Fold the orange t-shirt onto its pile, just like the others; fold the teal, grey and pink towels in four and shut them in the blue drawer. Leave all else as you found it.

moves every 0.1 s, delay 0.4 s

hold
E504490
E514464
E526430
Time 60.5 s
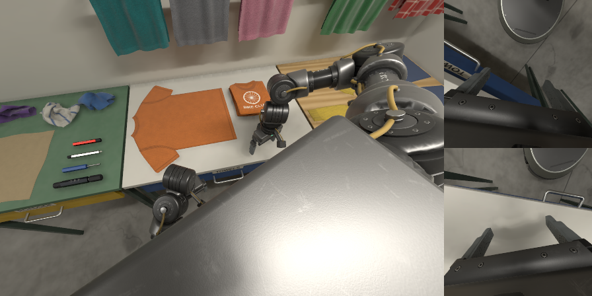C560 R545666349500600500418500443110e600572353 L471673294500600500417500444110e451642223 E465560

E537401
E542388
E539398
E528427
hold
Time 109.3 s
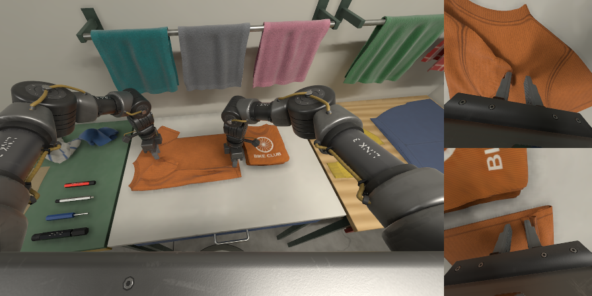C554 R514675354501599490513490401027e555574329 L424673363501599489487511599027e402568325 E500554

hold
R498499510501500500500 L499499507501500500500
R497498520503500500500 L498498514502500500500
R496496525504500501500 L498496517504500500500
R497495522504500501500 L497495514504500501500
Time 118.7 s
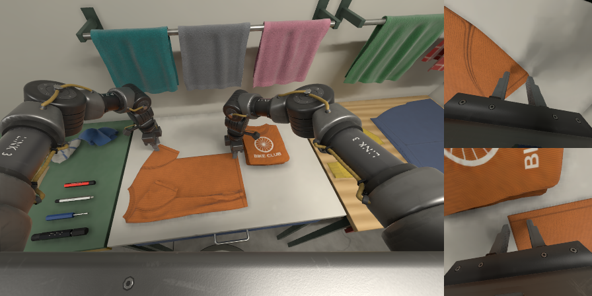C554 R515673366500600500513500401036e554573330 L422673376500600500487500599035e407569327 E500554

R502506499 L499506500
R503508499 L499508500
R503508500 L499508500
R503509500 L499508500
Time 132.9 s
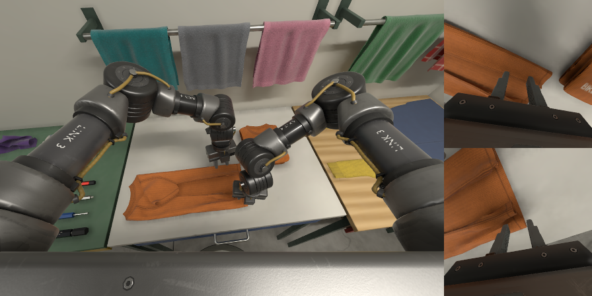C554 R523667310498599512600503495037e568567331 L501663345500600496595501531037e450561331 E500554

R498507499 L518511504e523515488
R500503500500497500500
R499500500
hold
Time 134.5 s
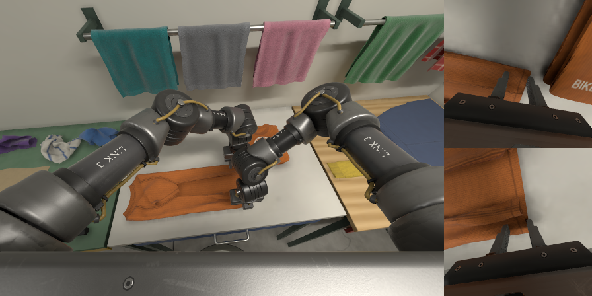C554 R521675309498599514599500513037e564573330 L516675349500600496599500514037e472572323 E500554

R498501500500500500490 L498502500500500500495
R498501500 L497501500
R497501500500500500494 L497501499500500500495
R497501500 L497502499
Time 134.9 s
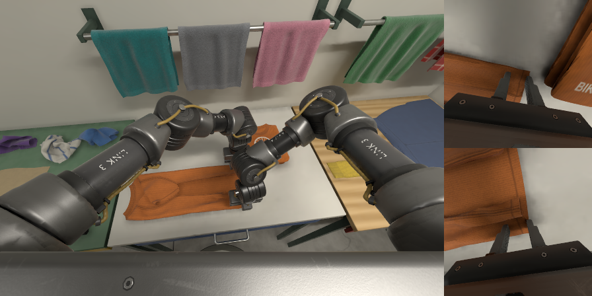C554 R520677309498599514599500513037e564575330 L516677349500600496599500513031e472576322 E500554

R497501500500500500495 L497502499500500500494
R497501499 L497501500
R497501499500500500494 L497501500500500500495
R497501499 L497501500
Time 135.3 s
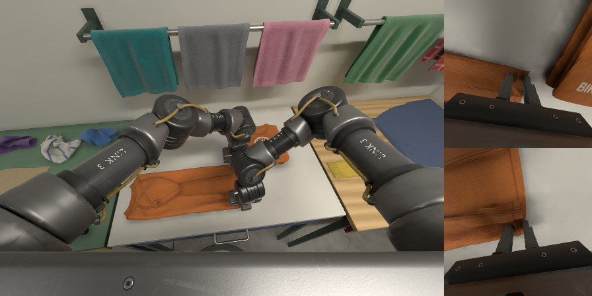C554 R519677309498599514599500513021e563575330 L515677349500600496599500513022e471575323 E500554

R497501500500500500496 L497501500500500500496
R497501500 L497501500
R497501500 L497501500500500500495
L497501499
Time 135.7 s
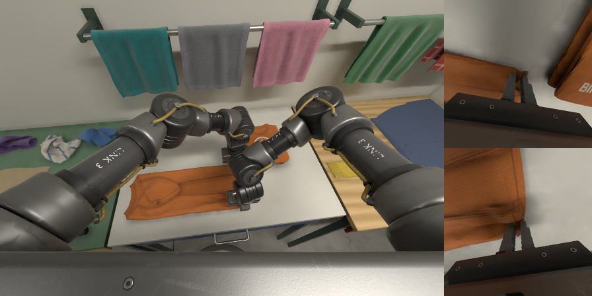C554 R518676309498599514599500513012e562575330 L514677349500600496599500513011e470575324 E500554

R498501499 L497501500
R498501499
hold
L499501500
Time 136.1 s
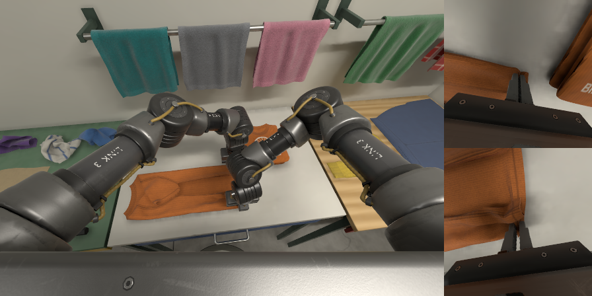C554 R517676309498599514599500513008e561575330 L513677348500600496599500513002e468575324 E500554

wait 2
R496495500 L496495499500500499500
R493490499 L492489499500500498500
R490485499 L489485500500500498500
R489484498 L489484499500500497500
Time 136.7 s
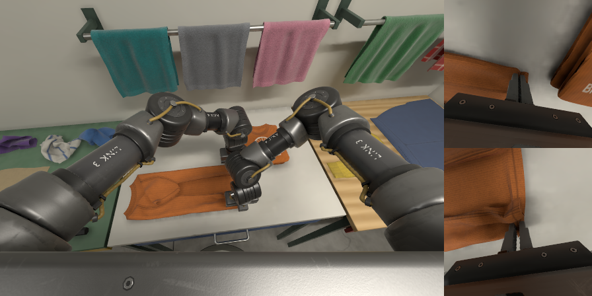C554 R517676308498599514599500513008e560575330 L513677348501600496599500513002e467575324 E500554

R490484498 L489484499
R492486498 L490485498500500498500
R495491500 L494490499
L498496500500500499500
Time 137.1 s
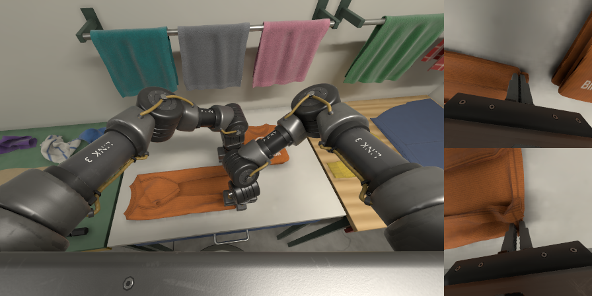C554 R515674308498599514599500513008e557573330 L511674348502600496599498513002e462572327 E500554

R500500500
hold
hold
hold
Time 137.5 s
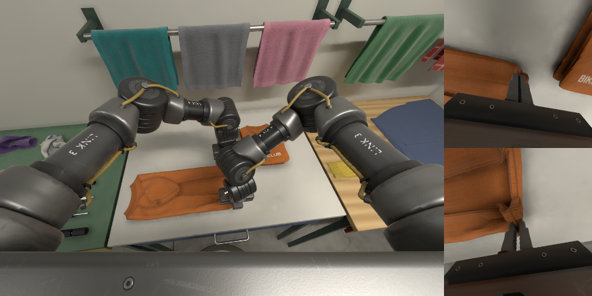C554 R511668308498599514599500513008e554569331 L507668348505600497599495514002e454568330 E500554

hold
hold
R489488499500500501500 L489488498500500497500
R479477497499500502500 L478477496501500495500
R470470496500500502500 L468470496501500493500
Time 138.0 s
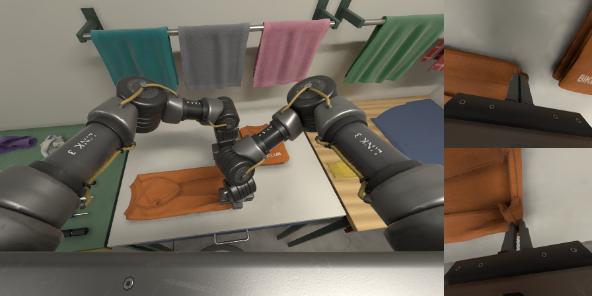C554 R511668308498599514599500513008e554569331 L507668348506600497599495513002e454568330 E500554

R468473495500500502500 L466473495501500492500
R467476495500500502500e475479498 L466475496501500492500
R469479495499500503500 L467479495501500493500
R467482495499500506500 L467482496500500495500
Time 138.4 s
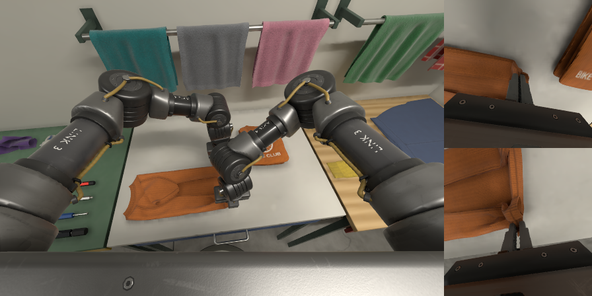C554 R507664307497599514599501513008e550566330 L502664347509600497599492513002e445565331 E500554

R465484495499499508500 L464484495500500496500
R462486495499499510500 L462486495500500496500
R460486495499499510500 L460486494500500496500
R459488494498499511500 L459488495500500496500e454490484
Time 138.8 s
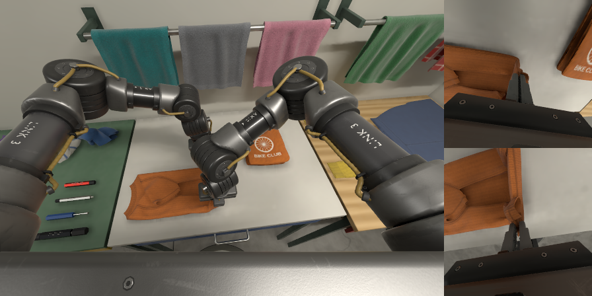C554 R494653305493599513599505513008e542558330 L488653345520598499597480513002e424560332 E500554

R459489494498499511500 L459490494500500497500e454490480
R458491494499499511500 L458492494500500497500e456493479
R460494494499500510500 L460494494500500497500e458496476
R472496496 L472496496
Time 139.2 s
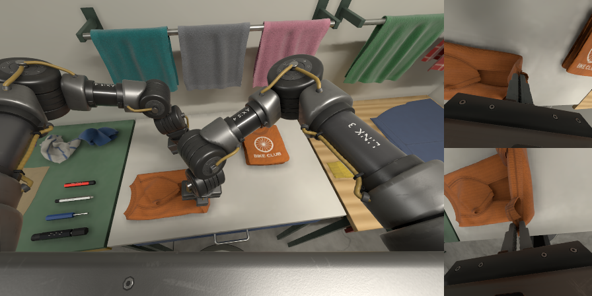C554 R479647303480597511597518514008e538556329 L473647343525597500596475513002e404556328 E500554

L488499498500500499500
hold
hold
R502500500
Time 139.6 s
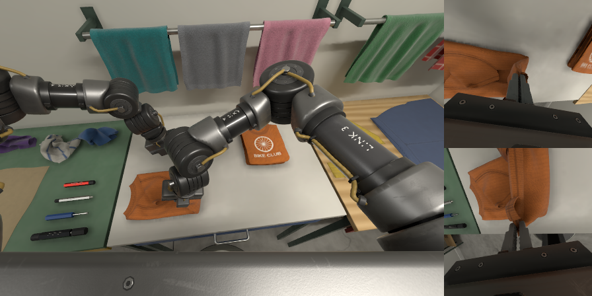C554 R462644301467594509594531514008e534558327 L457644341529596500595471513002e387553320 E500554

hold
hold
R499500499 L498499500
R500500499
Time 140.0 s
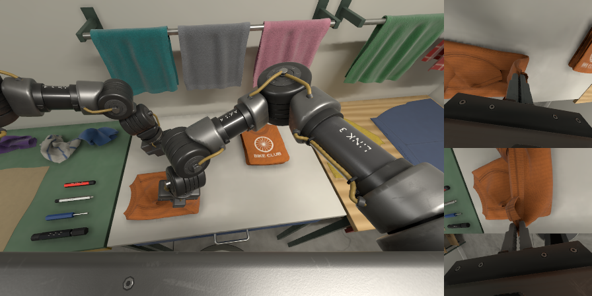C554 R461644301467594509594532514008e532559327 L456644341530596500595471513002e383553318 E500554

hold
hold
hold
hold
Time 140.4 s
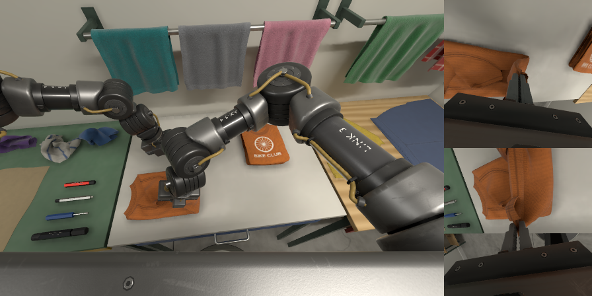C554 R461644301467594509594532514008e533559327 L456644341530596500595471513002e384553318 E500554

hold
L501500500 B500500501
R501500500 L502500500 B500500502
R501500501 L503500500 B500500505
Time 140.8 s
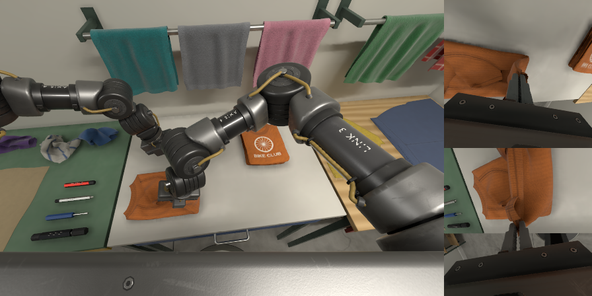C554 R461644301467594509594532514008e532559327 L456644341530596500595471513002e384553318 E500554

R502500501 L503500500500501500500 B500500507
R502500501500501500500 L503500501 B500500509
R503500501 L504500502500501500500 B500500510
R505500502500502500500 L506500502500502500500 B500500512
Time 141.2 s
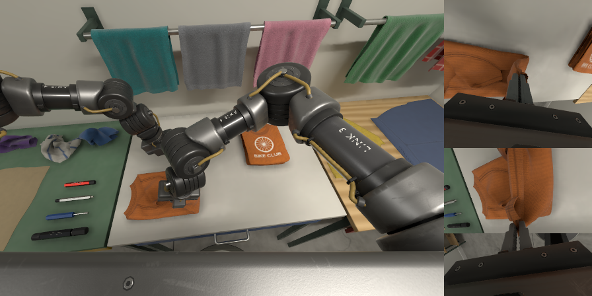C554 R461644301467594509594532514008e532559327 L456644341530596500595471513002e384553318 E500554

R506500502500502500500 L509500502 B500500514
R507500503500502500500 L510500503500502499500 B500500515
R508500503500503500500 L511500504500502499500 B500500516
R509500504500503500500 L512500504500503500500 B500500518
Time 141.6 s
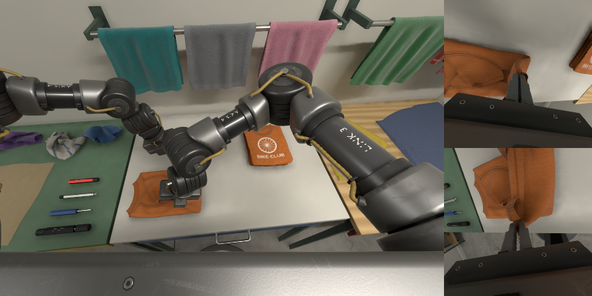C554 R462644301467594510594532514008e534559327 L457644342529596499595471512002e386553319 E500554

R509500503500503500500 L514499504501504500500 B500500520
R510500504500503500500 L515499504501504500500 B500500521
R511500504500504500500 L517499505500504500500 B500500522
R512499505500504500500 L518500504500504500500 B500500523
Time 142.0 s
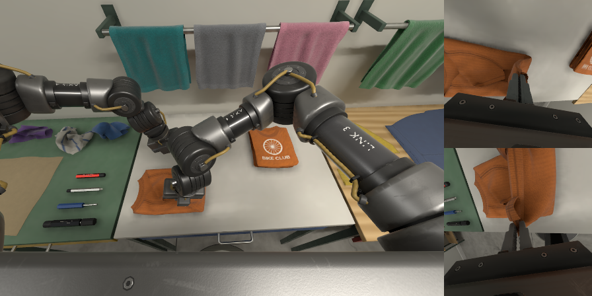C554 R465644302467594511594532510008e536559327 L461644343530595498595470509002e389553321 E500554

R513499504500504500500 L520500505500504500500 B500500524
R514500505500505500500e510497503 L520500505500504500500 B500500524
R514500504500505500500e509497502 L521500505500505500500 B500500525
R514500505500505500500e510496503 L522500504500505500500 B500500526
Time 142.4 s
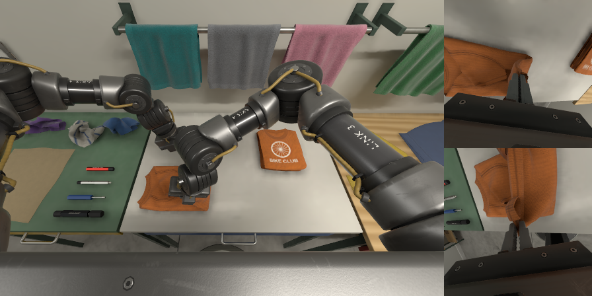C554 R469644304467594512595532506008e539559329 L466644344530595497595471504002e394553324 E500554

R515500504500505500500 L523500504500505499500 B500500526
R515500504500505500500 L523499504501505499500 B500500526
R516500504500505500500 L523499503500505500500 B500500526
R516500504500505500500 L523499502500505500500 B500500526
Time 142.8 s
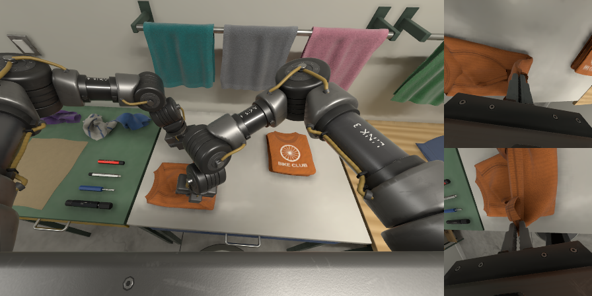C554 R474644306468594514595532500008e543558329 L475644346529596495596471498002e403554328 E500554

R516500503500505500500 L524500502500505500500 B500500526
R516499503500505500500 L524500502500505500500e525498505 B500500525
R516500502500506500500 L523500502500505500500e526497506 B500500525
R516500502500506500500 L523499502501505500500 B500500524
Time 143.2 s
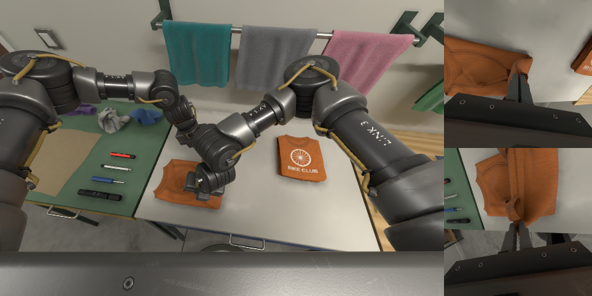C554 R481644308469594516594532493008e548557330 L484644348529595493595470491002e412554331 E500554

R516500502500505500500 L523500501501505500500 B500500523
R515499502500504500500 L522500500500505500500 B500500522
R515500502500505500500 L521500500500505500500 B500500521
R514500501500505500500 L520500499500504500500 B500500520
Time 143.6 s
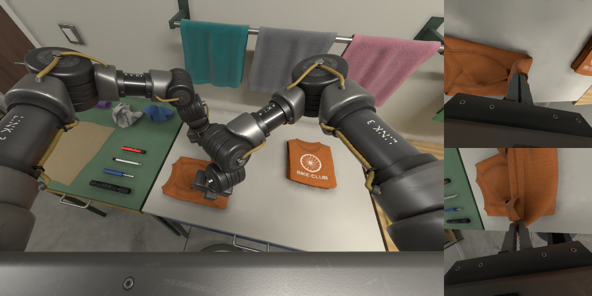C554 R487644309471594519594532486008e552557331 L494644349528595491594471484002e422554333 E500554

R513500501500504500500 L520500499500504499500 B500500519
R513500500500504500500 L518500499500504499500 B500500518
R512500500500504500500 L517500499500504500500 B500500516
R511500500500504500500 L516499499500504500500 B500500515
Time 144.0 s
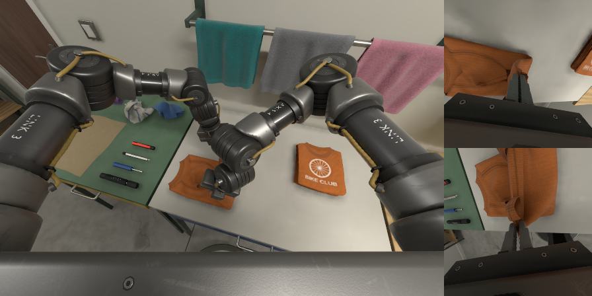C554 R493644310472594521592532479008e556557332 L502644349527596489593471478002e431554333 E500554

R511500500500503500500 L516499499500504500500 B500500513
R510500500500503500500 L514500499500503500500 B500500511
R509500500500503500500 L513500498500502500500 B500500509
R507500500 L511500498500502500500 B500500508
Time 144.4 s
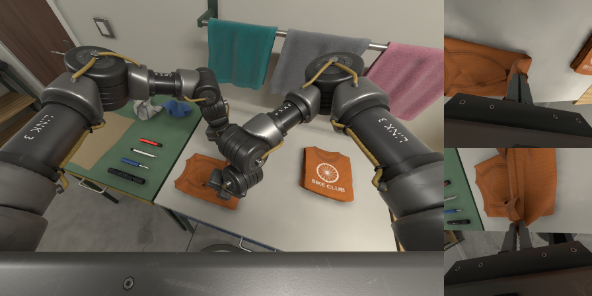C554 R497644310473594522591532475008e559557332 L509644349527595488592470473002e438554333 E500554

R506500500500502499500 L509500499500502500500 B500500506
R505500500 L507500499500502500500 B500500504
R504500499500502500500 L506500499
R504500500 L505499499500501500500
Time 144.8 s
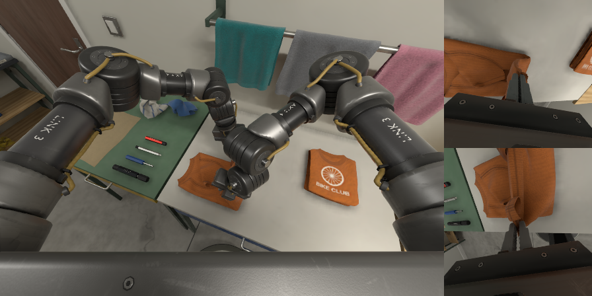C554 R502644310474594523590533471008e561556332 L515644348527595486590470469002e444554333 E500554

R503500500 L504499499
R502499500 L503500500500501500500
L501500500
hold
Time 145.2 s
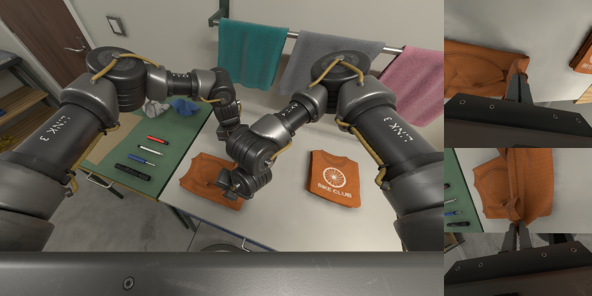C554 R503644310475594524589532469008e562556333 L518644348526595486590470467002e448554332 E500554

hold
hold
hold
R490503504499500498500 L490503504500500499500
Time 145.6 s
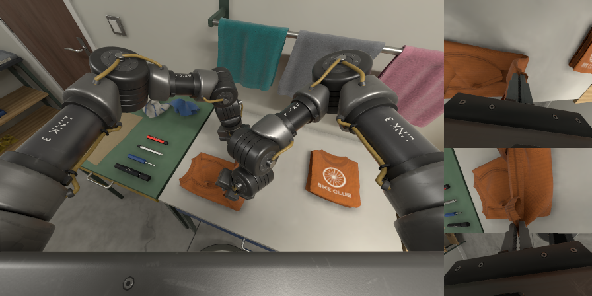C554 R504644310475594524589532468008e562556333 L519644348526595485589471466002e449554332 E500554

R480506509499500497500 L480506507499500498500
R473509512499501496500 L472510510499500497500
R472511512499501495500 L472511510499500496500
R474513511498501495500 L473513510499500497500
R475514511498500496500 L475514509499500497500
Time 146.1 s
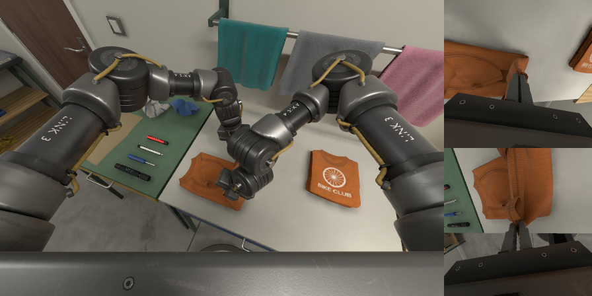C554 R503644310475594524589532468008e561556333 L518644348526595486589470466002e448554332 E500554

R477514511499501496500 L477515509499500498500
R477515511499501496500 L477515509499500498500
R476517510499500497500 L475517510499500498500
R475519511499500498500 L475519509
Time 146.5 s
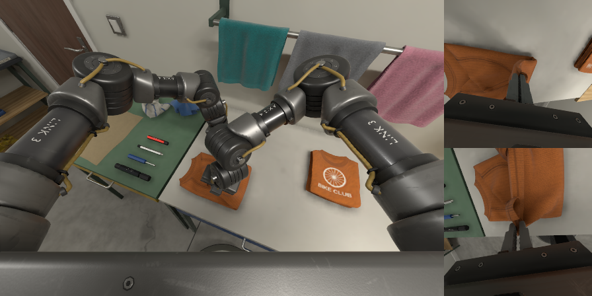C554 R493649315482596522591525467008e552558331 L508649352530594484588466467002e438557333 E500554

R476521510499500498500 L475522509500500499500
R477523510500500498500 L477524509500500499500
R478525509500500498500 L477525510
R478524509500500498500 L478525508500500499500
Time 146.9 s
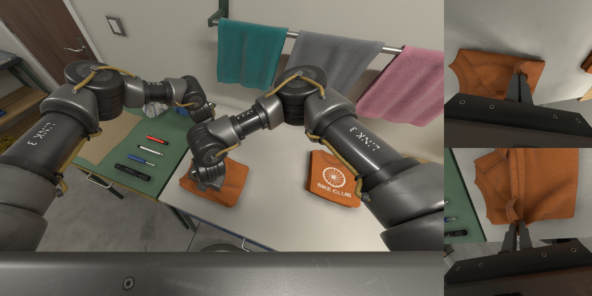C554 R483655319487597520592519466008e542563329 L498655356533593483587463467002e431561333 E500554

R486517506 L486517505
hold
hold
hold
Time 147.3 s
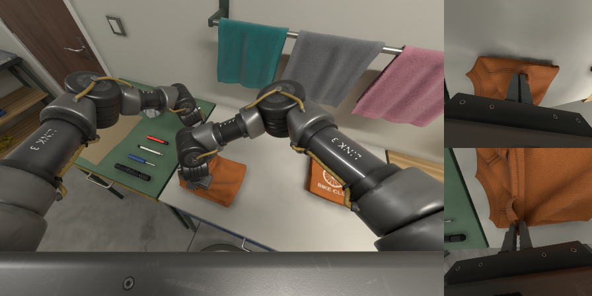C554 R475663323490598519592516465008e533569325 L489663359534592482586462467002e427567331 E500554

L501499500
hold
hold
R499500501
